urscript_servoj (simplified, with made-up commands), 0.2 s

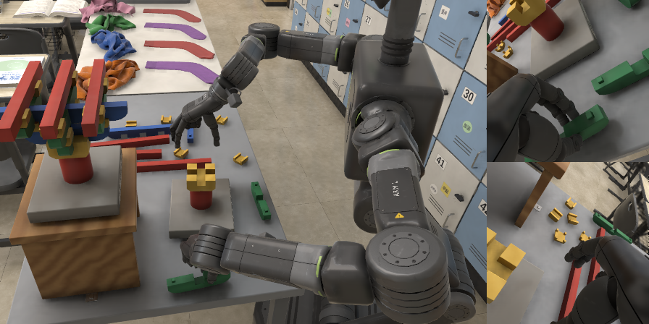R joints 90 15 -84 107 52 -85 74, 458 64 953, 0 1 -100, 96 30 0, 87, tips 15 -4 124, 24 98 126, 6 97 125, -10 41 64, -22 40 58. L joints 54 95 -71 112 120 -46 -63, 337 383 845, 0 0 -100, -48 88 0, 15, tips 15 -31 124, 24 -61 126, 6 -61 126, -10 -40 60, -21 -40 54. Torso joints 259. Base. Camera 187 936 1571, 13 -79 -60, -98 -20 5
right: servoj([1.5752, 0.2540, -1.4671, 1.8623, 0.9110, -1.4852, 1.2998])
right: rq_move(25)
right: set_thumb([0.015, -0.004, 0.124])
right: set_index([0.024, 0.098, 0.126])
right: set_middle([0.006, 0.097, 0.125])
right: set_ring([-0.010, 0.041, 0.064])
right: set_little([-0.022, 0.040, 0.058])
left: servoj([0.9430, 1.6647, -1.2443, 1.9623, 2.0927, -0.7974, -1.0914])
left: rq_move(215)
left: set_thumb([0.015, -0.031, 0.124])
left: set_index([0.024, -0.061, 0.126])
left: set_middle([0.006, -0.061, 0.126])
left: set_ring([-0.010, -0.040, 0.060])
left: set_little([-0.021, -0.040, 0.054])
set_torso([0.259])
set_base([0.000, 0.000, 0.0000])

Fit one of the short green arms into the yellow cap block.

right: servoj([1.5405, 0.4236, -1.4715, 1.9014, 0.9066, -1.3970, 1.2000])
right: set_thumb([0.015, -0.004, 0.125])
right: set_middle([0.006, 0.098, 0.125])
right: set_ring([-0.010, 0.041, 0.065])
left: servoj([0.9719, 1.7058, -1.1790, 2.0504, 2.0104, -0.7908, -0.8502])
left: rq_move(253)
left: set_thumb([0.016, -0.046, 0.120])
left: set_index([0.023, -0.053, 0.123])
left: set_middle([0.006, -0.054, 0.123])
left: set_ring([-0.010, -0.041, 0.057])
left: set_little([-0.021, -0.041, 0.052])
